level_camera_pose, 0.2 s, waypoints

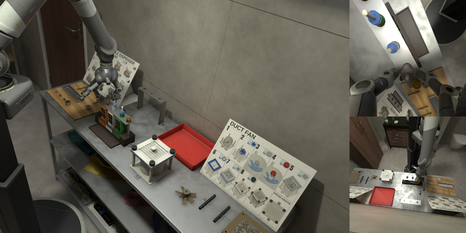R -258 789 1237, 0 100 0, -97 0 -23, 37, tips 0 -32 176, 30 124 157, 0 29 178, -30 119 162. Base. Camera 978, 7 57 82, 99 -13 0
R436697559500600500403500477037t500500500i500500500m500500500r500500500 B500500500

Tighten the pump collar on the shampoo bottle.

R436698559500600500416500446037i500500501r500504496
